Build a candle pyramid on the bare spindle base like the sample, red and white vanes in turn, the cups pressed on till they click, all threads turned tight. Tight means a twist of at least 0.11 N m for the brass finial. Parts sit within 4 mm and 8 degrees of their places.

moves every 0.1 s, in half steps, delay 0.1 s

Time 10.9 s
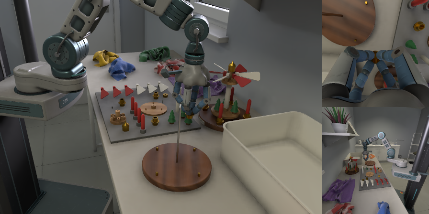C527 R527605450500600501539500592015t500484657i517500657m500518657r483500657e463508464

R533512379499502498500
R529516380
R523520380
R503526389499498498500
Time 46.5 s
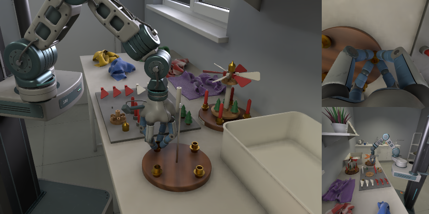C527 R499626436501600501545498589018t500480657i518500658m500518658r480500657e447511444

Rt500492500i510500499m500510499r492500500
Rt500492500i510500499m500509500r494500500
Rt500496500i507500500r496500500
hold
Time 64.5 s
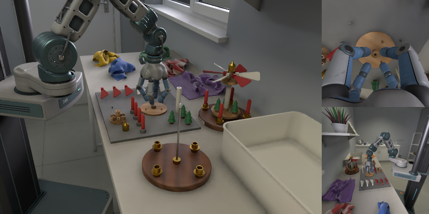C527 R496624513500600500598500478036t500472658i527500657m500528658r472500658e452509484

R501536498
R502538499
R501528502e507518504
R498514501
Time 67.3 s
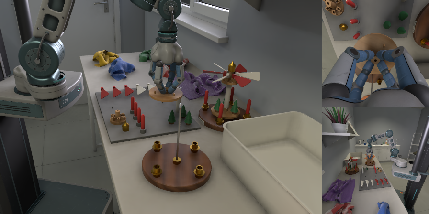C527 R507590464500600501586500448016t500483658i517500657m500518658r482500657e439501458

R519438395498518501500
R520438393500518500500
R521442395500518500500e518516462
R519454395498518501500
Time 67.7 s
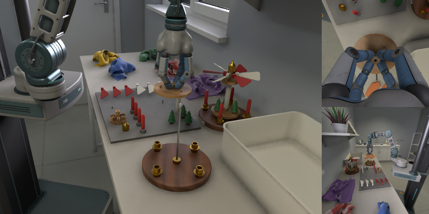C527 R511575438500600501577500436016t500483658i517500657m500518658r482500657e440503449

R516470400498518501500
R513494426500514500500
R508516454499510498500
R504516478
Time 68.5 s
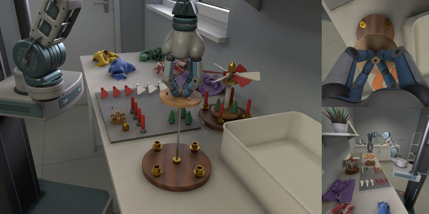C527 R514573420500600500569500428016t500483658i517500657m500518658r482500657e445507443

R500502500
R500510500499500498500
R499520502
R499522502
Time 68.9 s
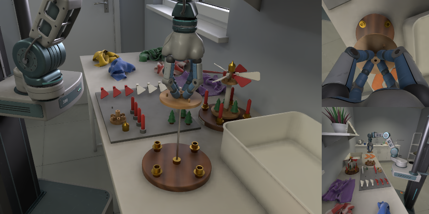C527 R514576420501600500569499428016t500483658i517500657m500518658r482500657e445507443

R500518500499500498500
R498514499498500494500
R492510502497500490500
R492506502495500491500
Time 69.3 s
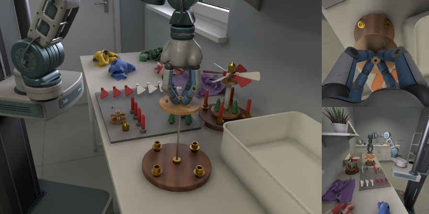C527 R514579420504600499569497428016t500483658i517500657m500518658r482500657e444506443

R494506502496500493500
R496508501
R496510501
R498512501504500505500
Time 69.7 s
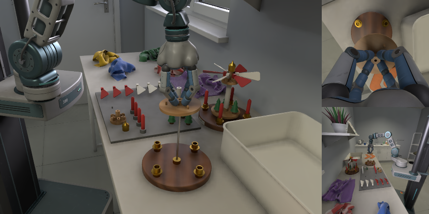C527 R514581420509600496569491428016t500484657i517500657m500519658r482500657e440505444

R500514500505500509500
R500510500
hold
hold
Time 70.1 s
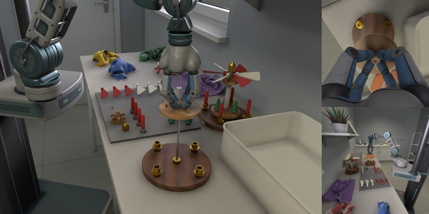C527 R514582420505600498569495428016t500484657i517500657m500519658r482500657e442506443

R498526499500500485500
R496550499500500471500
R494558500502500462500
R494564500502500462500t500508497i487500493m500485492
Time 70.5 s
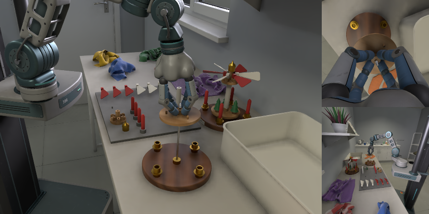C527 R514588420519598498568486428016t500484657i518500658m500519658r483500657e437504442

R494562500500500463500
R494556500499500467500
R496552501501500473500t500505498i496500499m500494498r507500497
R498560501501500481500t500506497i495500497m500493496r508500496
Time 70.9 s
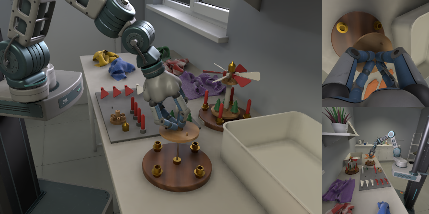C527 R513602420545589498561468428009t500486657i513500655m500514656r485500656e427503439

R500566500i494499497m500491496r509499496e516522483
R500566500m500490495r508499496
R502568499r507499497
R502568501500498500500
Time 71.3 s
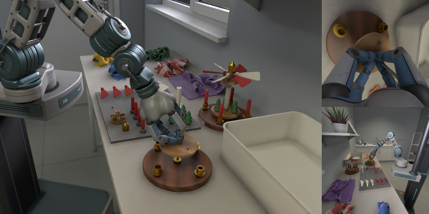C527 R512613420549587498560465427008t500488656i514500655m500515656r488500655e430506437

R502554501i492500496r504499498
R502536501t500503499
R502520501
hold
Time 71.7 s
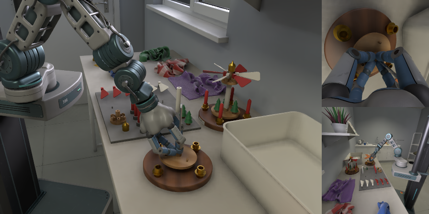C527 R513622420549587499560465428008t500488656i513500655m500515656r488500655e436511434

hold
Ri494500497m500492496r503500498
Rt500501500i498500499m500497499r501500500
Rt500499500i501500500m500501500r499500500
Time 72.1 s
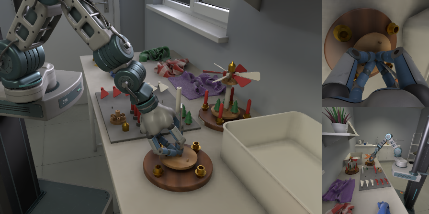C527 R513622420549587499560465428008t500488656i514500655m500515656r488500655e436511434

Rt500496500i503500500m500503500r497500500
R502502499t500494500i505500500m500505500r495500500
Rt500487501i513500501m500511500r488500501
Ri511500502r489500502
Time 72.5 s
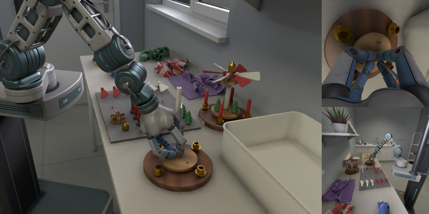C527 R513623420549587499560465428017t500483656i518500655m500519657r484500655e436511434

Rt500492501i507500502m500506501r491500502
R498494501
R484470500
R469448502i501500500
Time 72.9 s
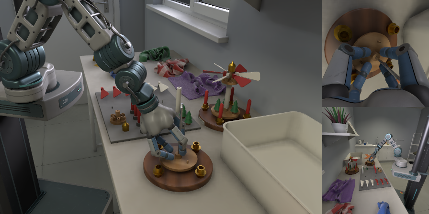C527 R512621420549587499560465428035t500473657i527500657m500527658r474500657e434509435

R469446502r499500501
R477460506501502502500
R484470523502506506500
R486474547501510512500
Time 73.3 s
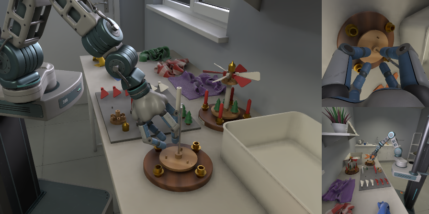C527 R506612421548588498559466427035t500473657i527500657m500527658r473500658e426505437

R494482585501516520500
R502490613503522526500
R514496627504524528500
R523500628504524530500
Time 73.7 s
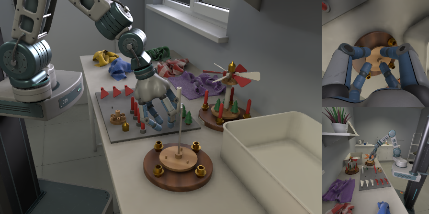C527 R505608444531595494553478418035t500473657i528500657m500527658r473500658e429501450

R528504629506522529500
R529506627508522529500e576522556
R530508622510522528500
R529516612511520526500
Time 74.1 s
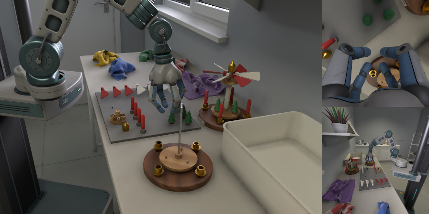C527 R511609472509600496541493409035t500473657i528500657m500527658r473500658e446505463

R524530587507514519500
R513536555505508509500
R504524524502504501500
hold
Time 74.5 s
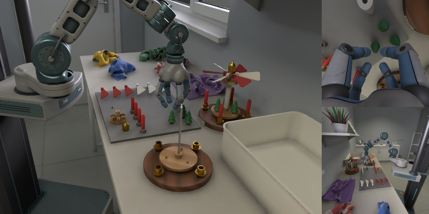C527 R514615485500600500534500406035t500473657i528500657m500527658r473500658e457509470

hold
hold
R500524500
R500550500
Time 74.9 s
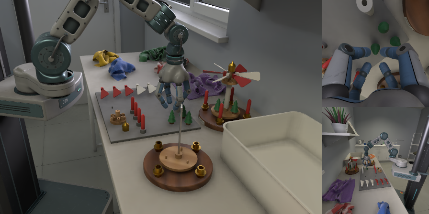C527 R514617485500600500534500406035t500473657i528500657m500527658r473500658e457510471

R502552499
R500540500
R499522498
hold
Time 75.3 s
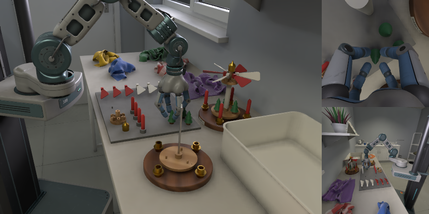C527 R514626485500600500534500406035t500473657i528500657m500527658r473500658e461514472

hold
hold
R500500500t500504500i495500500m500495500r506500500
R500502500
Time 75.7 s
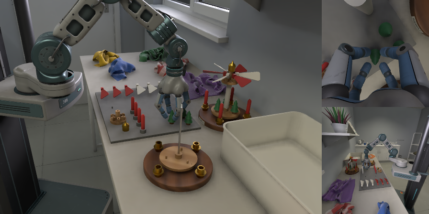C527 R514626485500600500534500406034t500474657i527500657m500526658r474500658e461513472

Rt500505500m500495500r506500500
Rt500505500i495500500m500495500r506500500
Rt500505500i495500500m500495500r506500500
Rt500505500i495500500m500495500r506500500
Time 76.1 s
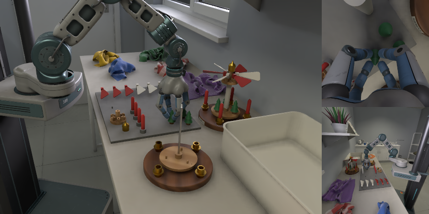C527 R514627485500600500534500406022t500479657i521500657m500521658r480500658e462514472

Rt500505500i495500500m500495500r506500500
Rt500505500i495500500m500495500r506500500
R500502500t500499500i500500499m500494500r501500499
Rt500503498i496500497m500495497r506500496
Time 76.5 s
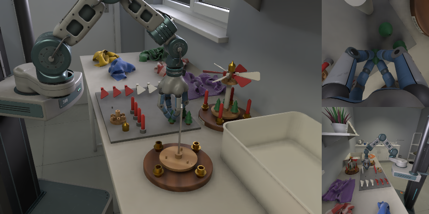C527 R514626485500600500534500406014t500483658i518500658m500516659r484500659e461514472

R500500500t500506497i492500496m500492495r510500494
R500482500
R503464495r508500496
R513452465503500503500t500505497i491500496
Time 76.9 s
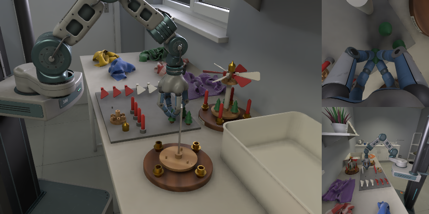C527 R514623484500600500534500406011t500484657i517500657m500515657r487500657e460512471

R526450430504500505500
R537456402504502507500t500506497i490500495m500492496r509500496
R542464389503502510500t500507497i489500495m500491496r510500496
R544472382503502510500t500508496i488499494m500490495r511499495e530534442
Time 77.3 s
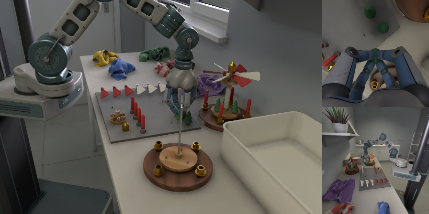C527 R520614469496600502533503406011t500484657i517500657m500514657r487500657e460512464

R545476379504502507500i488499494r511499495
R545480378504502507500i488499494r511499494
R544482382502504508500i488499494r511499495
R540488381502508508500
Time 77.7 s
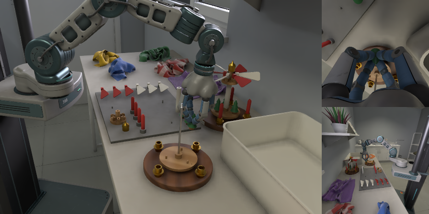C527 R531608439489599506531509405011t500484657i517500657m500514657r487500657e470523449

R528492382504512507500
R502498402504522507500
R478502427504530505500
R465502441501534504500t500506497i490499495m501492496r509499495
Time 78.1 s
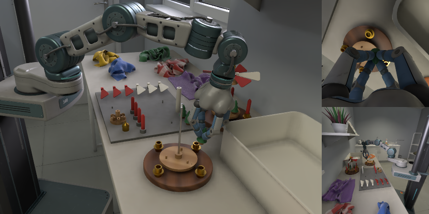C527 R531607418485598511516514402011t500484657i517500657m500514657r487500657e476534439

R463510450501534504500t500505498i491499496m501494497r507499496
R465526462501534502500i491499496m501494497r507499497
R474526480500526500500i491499496m501494497r507499497
Rt500506497i490499495m501493496r508499496
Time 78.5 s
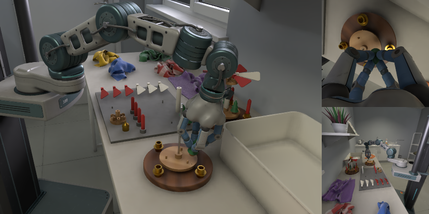C527 R524612410486598515492515401011t500484657i517500657m500515657r487500658e472532435

Ri489499495m501492496r509499495
Ri491499496m501494497r507499497
R500500500i491499496m501494497r507499497
Ri491499496m501494497r507499497
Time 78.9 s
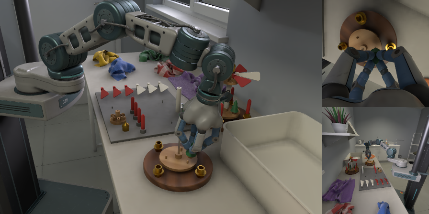C527 R524612410487598515492514401011t500484657i517500657m500515657r487500657e472531435

R498502501i491499495m501494497r507498496
R495510504i490498495m501494497r507498496
R491516507i490498495m501494497r507498496
R495516504i490498495m501494497r507498497
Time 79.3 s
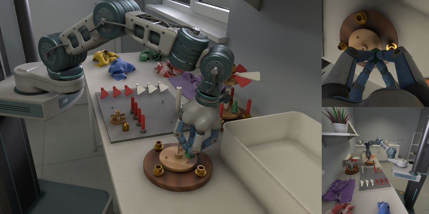C527 R523613411487598515492514401011t500484657i517500657m500515657r487500657e472531435

R498514501i490498495m502494497r507498497
R500512500i490498495m502494497r506498497
R501510502i490498495m502494497r507498497
R499508502i490498495m502494497r507498497
